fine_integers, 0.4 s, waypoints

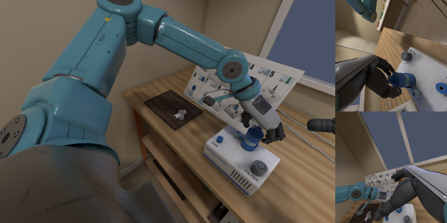R 399 46 362, 8 90 -42, 100 -8 4, 96, tips 15 -12 123, 21 106 124, 4 106 125. L 497 133 160, 40 -1 -92, 0 100 -1, 47, tips 14 -15 124, 24 -77 125, 6 -77 125. Base. Head 53 42. Camera 117 67 493, 44 59 -67, 80 -60 0
39907,4643,36245,-15811,-14976,-10472,9600,1501,-1199,12308,2122,10561,12426,404,10631,12533,49718,13279,16019,-66,27309,-91,4684,1410,-1514,12439,2424,-7672,12547,647,-7724,12502,0,0,0,9303,7353

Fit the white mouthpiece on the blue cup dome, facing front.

39895,4629,36245,-15813,-14976,-10475,9600,1500,-1198,12309,2123,10560,12426,403,10630,12534,46601,15483,21150,-62,27308,-90,5564,1511,-1109,12438,2422,-8249,12545,647,-8242,12502,-1,-3,-5,9303,7353
